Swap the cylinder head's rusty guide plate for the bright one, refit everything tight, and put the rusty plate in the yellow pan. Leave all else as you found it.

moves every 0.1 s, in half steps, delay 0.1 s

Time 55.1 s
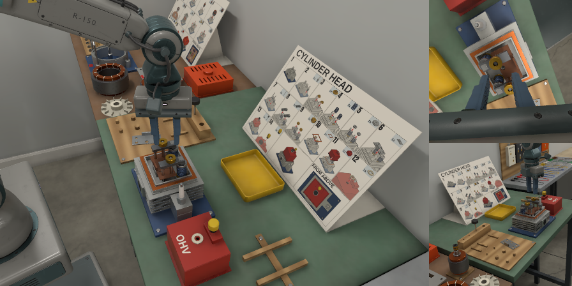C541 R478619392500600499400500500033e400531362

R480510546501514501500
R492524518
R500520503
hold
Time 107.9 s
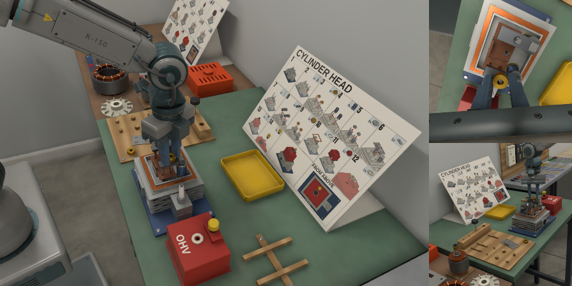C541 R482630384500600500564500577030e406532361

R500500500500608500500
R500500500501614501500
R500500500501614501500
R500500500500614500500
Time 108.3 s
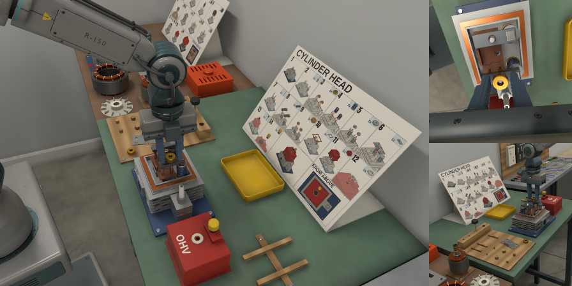C541 R482630384500600500599500513029e406532362

R500500500500612500500
R500500500500612500500
R500500497501612499500
R500500500500614500500
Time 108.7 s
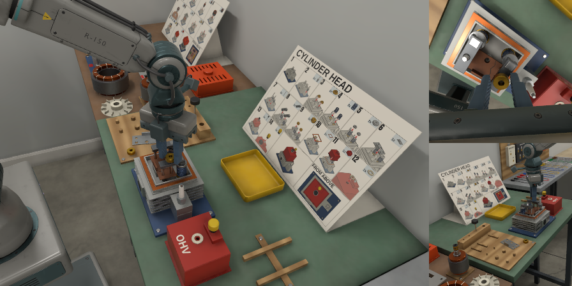C541 R482630384500600500579500439029e406532362

R500500500501614501500
R500500500501612501500
R500500500501612499500
R500500500501614499500
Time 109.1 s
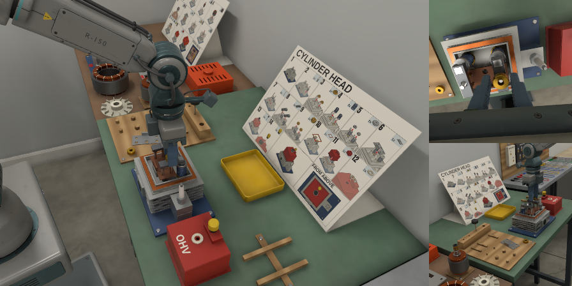C541 R482630384500600500512500401029e406532363

R500500500500614500500
R500500500501612501500
R500500500500612500500
R500500500501606499500
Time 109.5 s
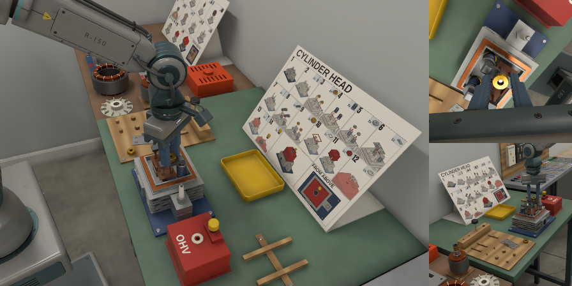C541 R482630384500600500438500422029e406532363

R500500500500570500500
R500500500500522500480
R500500500500460500500
R500500500500414500500
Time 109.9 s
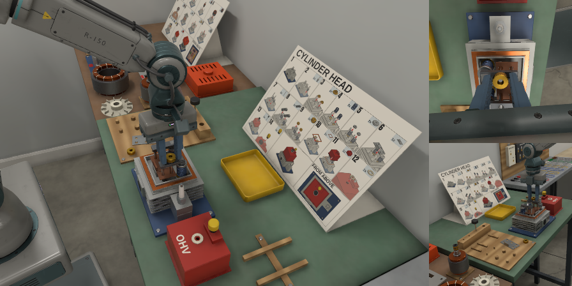C541 R482630384500600500414500450022e406532364

R500500500500392500500
R500500500500388500500
R500500500500386500500
R500500500499386499500
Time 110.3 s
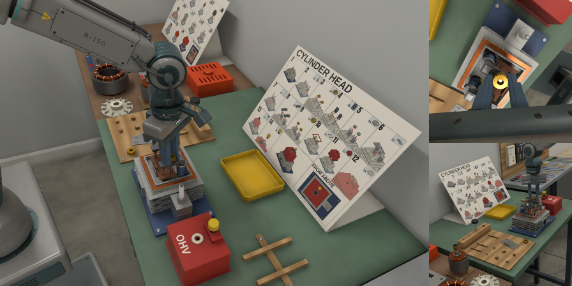C541 R482630384500600500470500405021e406532363

R501500501499386499500
R501500501497388500500
R501500501499388501500
R501500501497386500500
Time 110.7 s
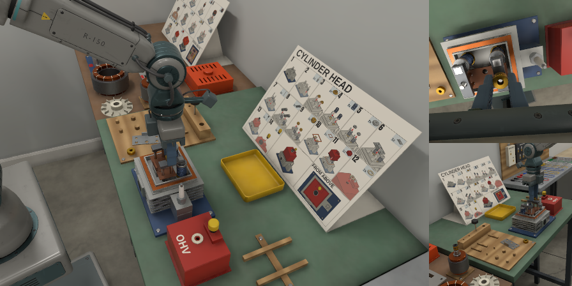C541 R482630384500600500547500412021e406532362

R501500501499386499500
R501500501499386499500
R501500501499388499500
R501500501499388499500
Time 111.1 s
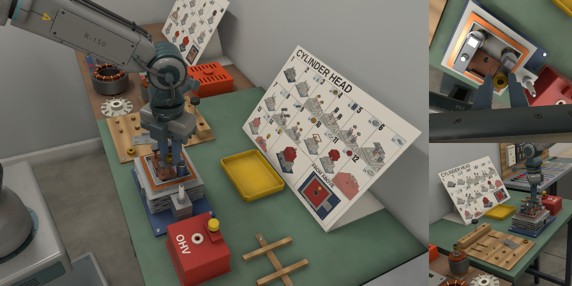C541 R482630384500600500596500472021e406532362

R501500501499386499500
R500500503499386499500
R499500501499386499500
R499500501500394500500
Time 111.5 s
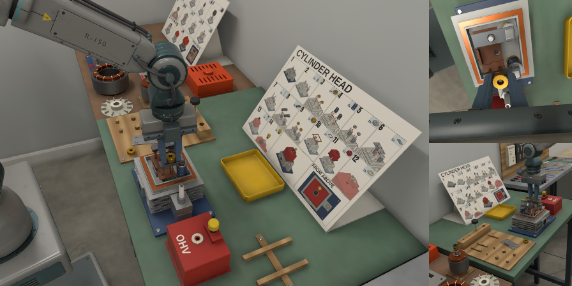C541 R482630384500600500588500548021e406532361

R499500501500432500500
R499500501500478500510
R499500501500538500508
R499500501500584500500
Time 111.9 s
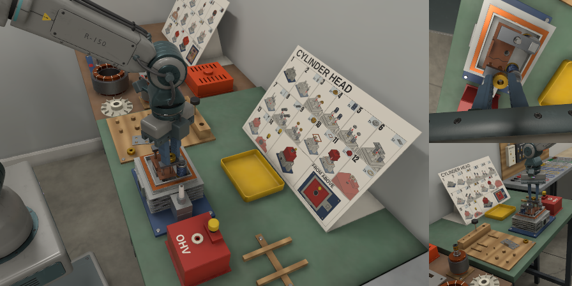C541 R482630384500600500564500577031e406532361

R500500500501610499500
R500500500503614500500
R500500500501614501500
R501500499501612501500
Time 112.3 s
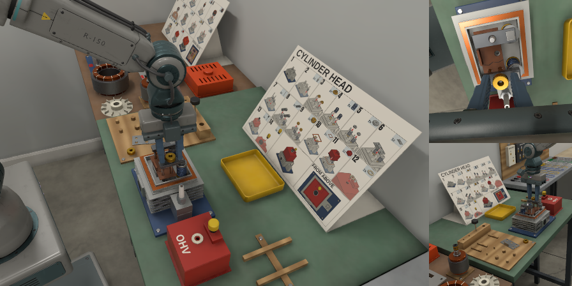C541 R482630384500600500599500513029e406532362

R501500499500612500500
R500500500500612500500
R500500500500614500500
R500500500500614500500
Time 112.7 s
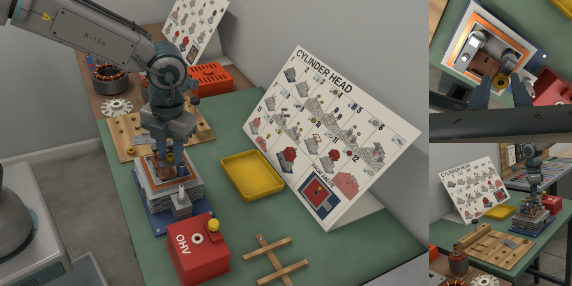C541 R482630384500600500579500439029e406532362

R500498500501612499500
R500500500501612499500
R500500500501612501500
R500500500501614501500
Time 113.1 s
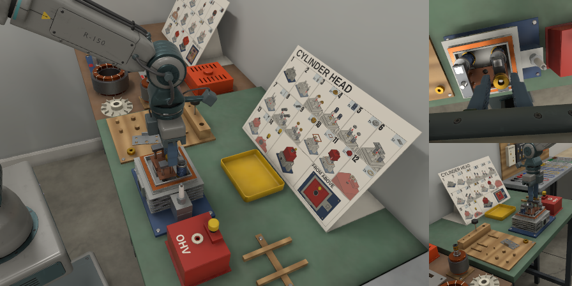C541 R482630384501600500512500401029e406532363

R500500500500614500500
R499500499501614499500
R500500500501612499500
R500500500503606500500
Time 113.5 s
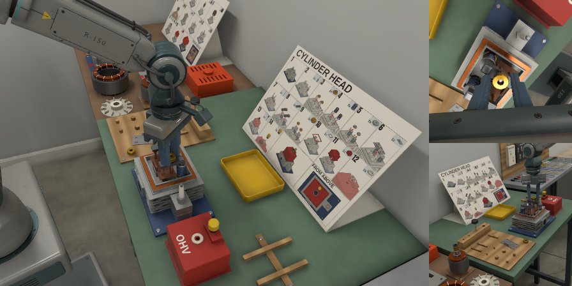C541 R482630384500600500438500422029e405532363

R500500500501568501500
R500500500500528500500
hold
hold
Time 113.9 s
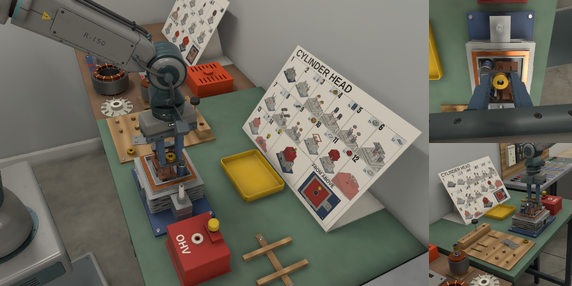C541 R482630384500600500412500453029e405532364

R500500500500456500480
R500500500499412501500
R500500500499388501500
R500498500500386500500
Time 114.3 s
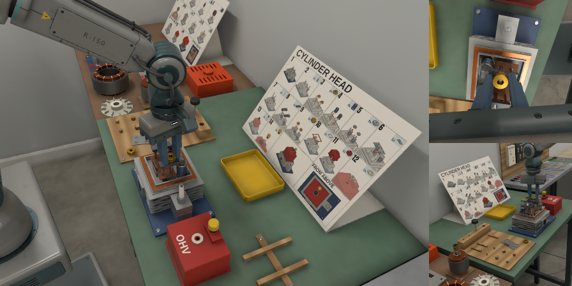C541 R482630384500600500436500423022e406532363

R500498500500388500500
R500498500499388499500
R501498501499386499500
R501498501497386500500
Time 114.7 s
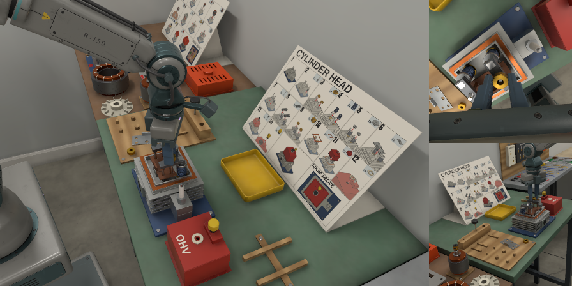C541 R482630384500600500509500400022e405532363

R501498501497386500500
R501498501499388499500
R501498501499388499500
R501498501499386499500
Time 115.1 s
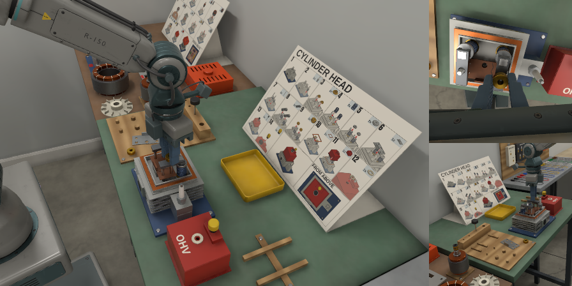C541 R482630384500600500577500436022e406532362

R500498503499386499500
R500498503499386499500
R500498503499386499500
R500498503500386500500
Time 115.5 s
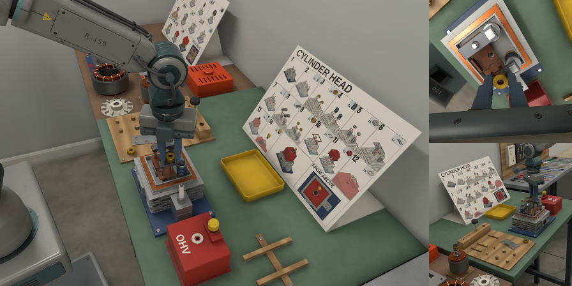C541 R482630384500600500599500511022e406532362

R500498503500388500500
R499498501500394500500
R499498501500430500500
R499500501500478500510
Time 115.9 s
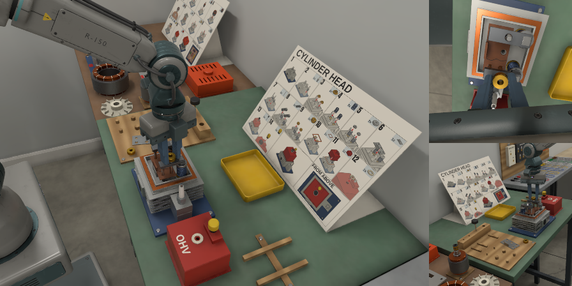C541 R482629384500600500565500576022e406532361

R499500501500540500507
R499500501500586500500
R500500500500608500500
R500500500500612500500
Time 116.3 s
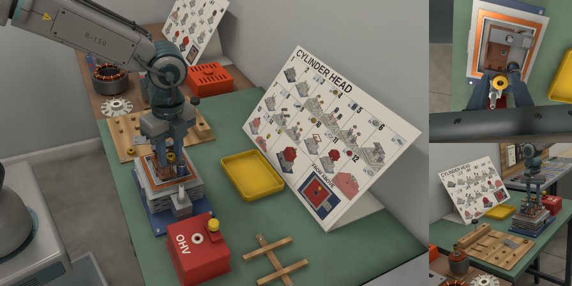C541 R482629384500600500586500550032e406532362

R500500500501614499500
R500500500501614499500
R500498500500612500500
R500500500501612501500
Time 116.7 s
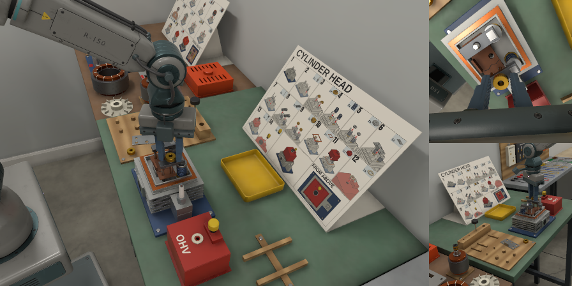C541 R482629384500600500596500474029e406532362

R500500500501612501500
R499500499500614500500
R500500500500614500500
R500500500500612500500
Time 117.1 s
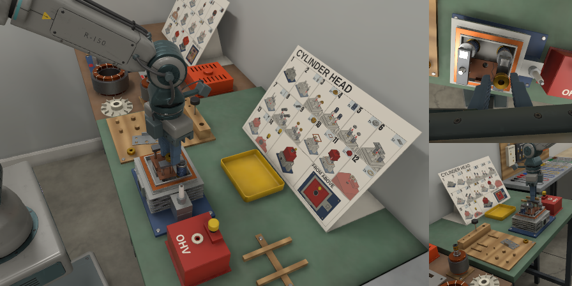C541 R482629384500600500549500413029e406532363

R500500500501612499500
R500500500501614499500
R500500500500614500500
R501500499501612501500
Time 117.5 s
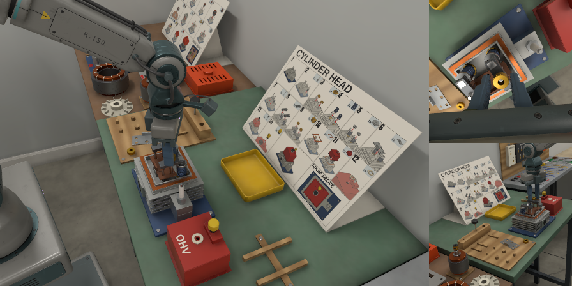C541 R482629384500600500472500404029e405532363

R500500500501612501500
R500498500501606499500
R500500500500570500500
R500500500500522500480
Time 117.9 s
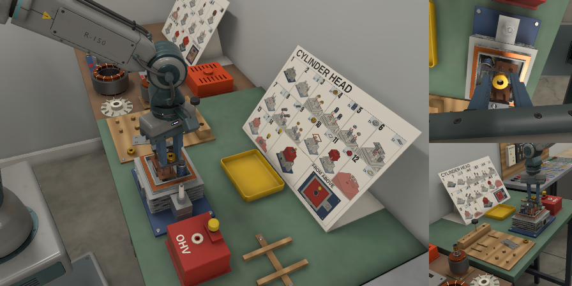C541 R482629384500600500414500448029e405532364

R500500500500460500500
R500498500500414500500
R500498500500392500500
R500498500500388500500
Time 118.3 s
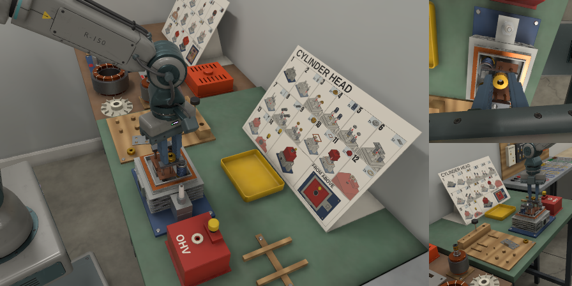C541 R482629384499600500436500423022e406532363

R500498500500386500500
R500498500499386499500
R501498501499386499500
R501498501500388500500
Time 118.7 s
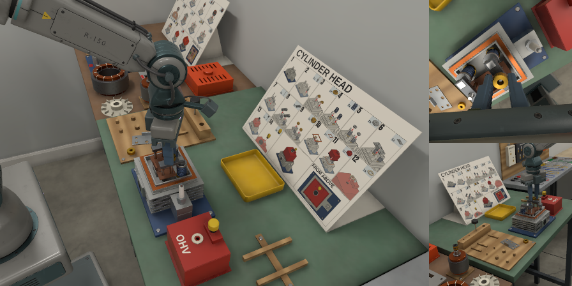C541 R482629384500600500510500400022e406532363

R501498501500388500500
R501498501499388499500
R501498501499386499500
R501498501499386499500
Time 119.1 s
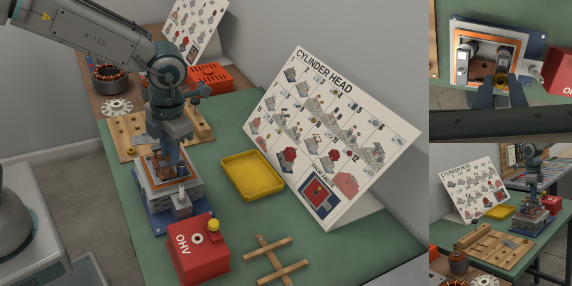C541 R482629384500600500577500436022e406532362

R500498503499386499500
R500498503499386499500
R500498503499386499500
R500498503499386499500
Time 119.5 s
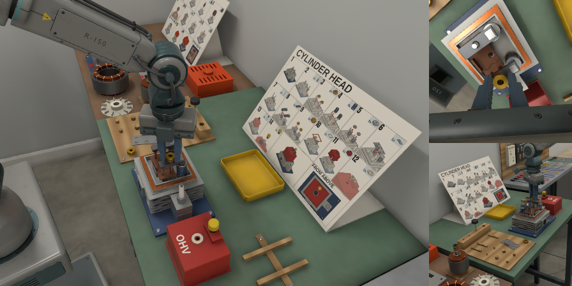C541 R482629384500600500599500511022e406532362

R499500501500388500500
R499500501500394500500
R499498501500432500500
R499494501500472500500
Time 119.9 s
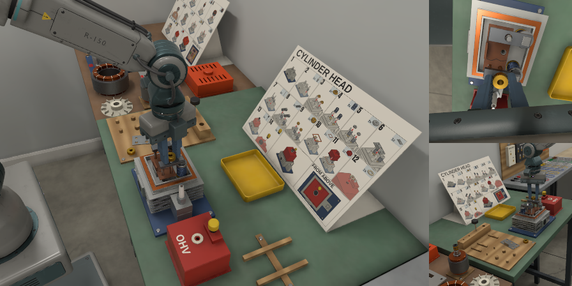C541 R482629384500600500565500576022e406532361

hold
hold
hold
R500482500
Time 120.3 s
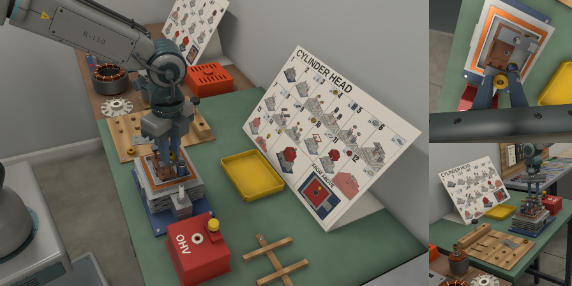C541 R482628384500600500561500579022e405532361

R503466500500502500500
R524468494500512500500
R549488488500524500500
R569514483500534500500
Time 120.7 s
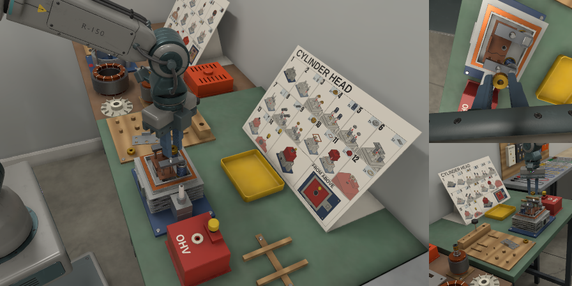C541 R486624383500600500567500574022e407532361

R574530483500538500500
R578538481500538500500
R581540482500538500500
R578540481500540500500
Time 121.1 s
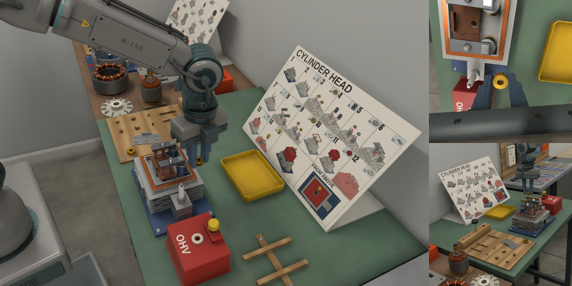C541 R502630379499600500584501554022e423537364

R578538481500540497500
R578538481500538497500
R578538481499538499500
R578540481500540500500
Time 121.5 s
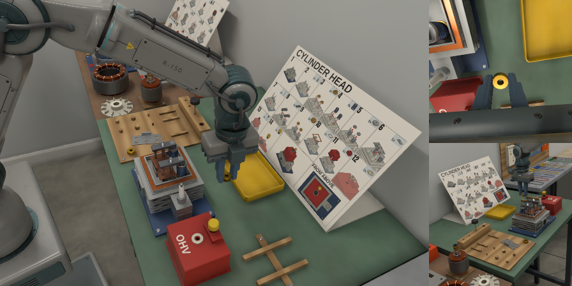C541 R518638376500600500596500528022e438545367

R577540483500540500500
R578538481501538499500
R578538481500538497500
R578540481500540497500
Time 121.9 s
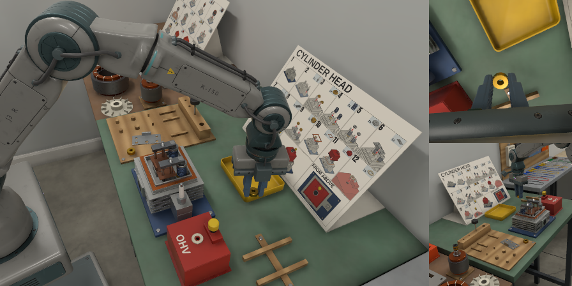C541 R534646372500600500600500501022e452556368

R574542483500536500500
R553554489500524500500
R527562494500514500500
R507554499
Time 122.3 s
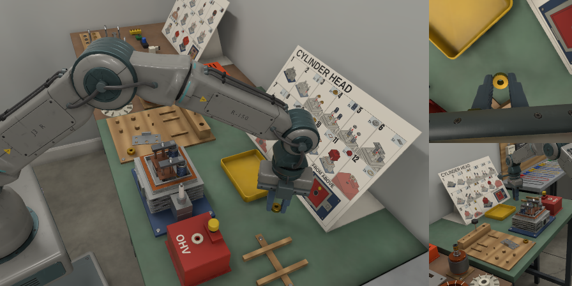C541 R545657369499600500598501482022e462569368

R500538500
R500518500
hold
R500500500
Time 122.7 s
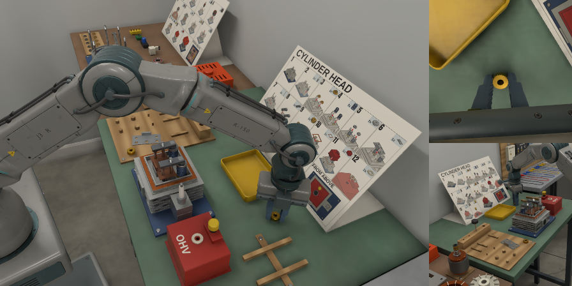C541 R545662369499600500598501481022e464570368

hold
R499500499500500500510
hold
R500500500
hold
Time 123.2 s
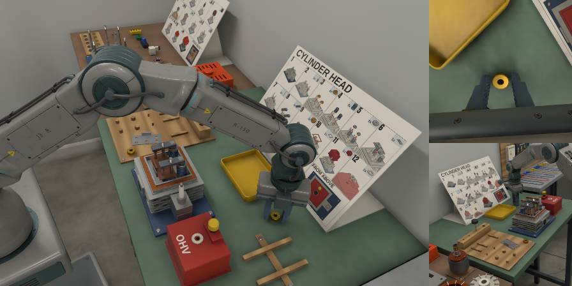C541 R545662369500600500598500481032e464570368

R500496500
R500482500
R496464501
R484446507500506500500
R467434514500512500497
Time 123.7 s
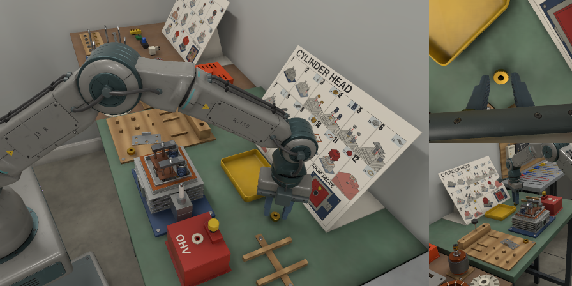C541 R544656370500600500598500480032e461567368

R443436524500522500500
R421446533500532500500
R411454537500536500500
R410454538500536500500
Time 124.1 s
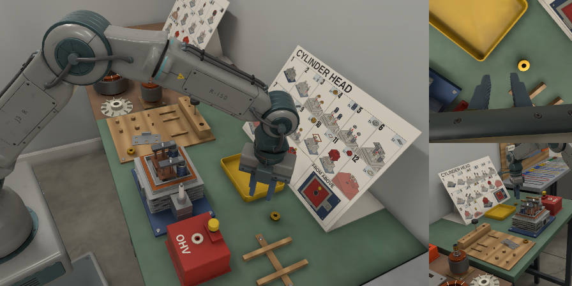C541 R530645376500600500592500461029e448554372

R408454536500536500500
R408454536500536500500
R410456538501536501500
R411456537501536501500
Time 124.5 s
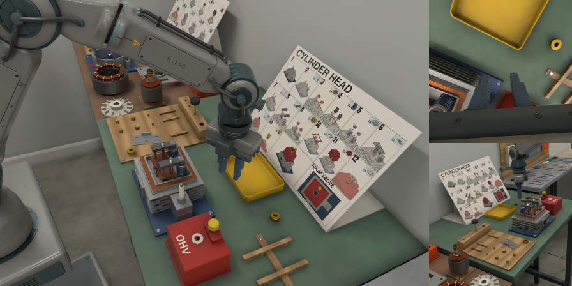C541 R512635383501600500579500439029e430542374

R410456538501536501500
R408458536500536500500
R407466538499536501500
R408472536500536503500
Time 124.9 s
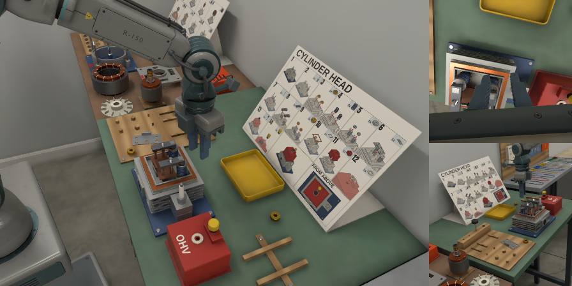C541 R493627391501600500561499421029e413535371

R410478538501538501500
R415488535501536501500
R443520524501522501500
R476550512500510500500
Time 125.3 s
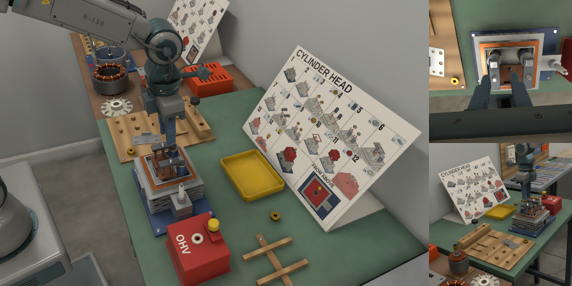C541 R477625397501600500542500409029e402531366

R497556503
R499540501
R500518500
hold
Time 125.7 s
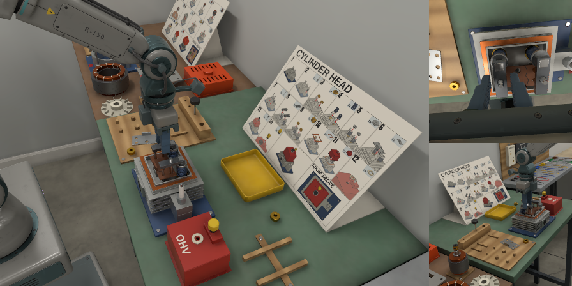C541 R476634398501600500541500409029e405532368

hold
R501500499501500501479
hold
hold
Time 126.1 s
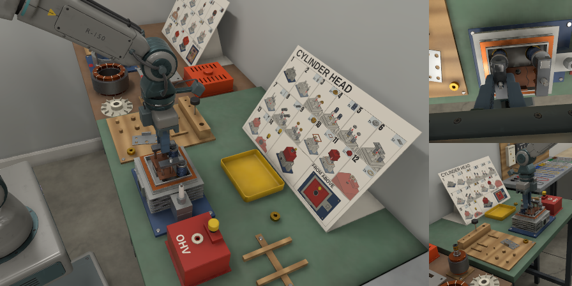C541 R476634398500600500541500409017e405532368

hold
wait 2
R499482501
R501466501
R514452512
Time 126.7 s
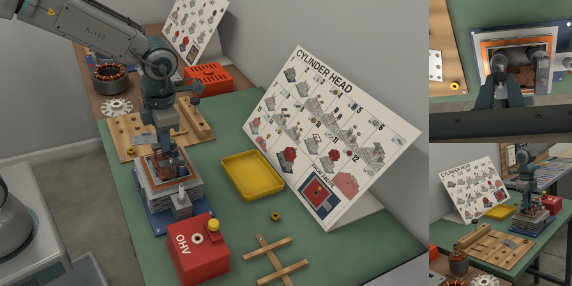C541 R476631398500600500541500409017e404532367

R529458525
R549492544
R565532555
R572558559e574536576
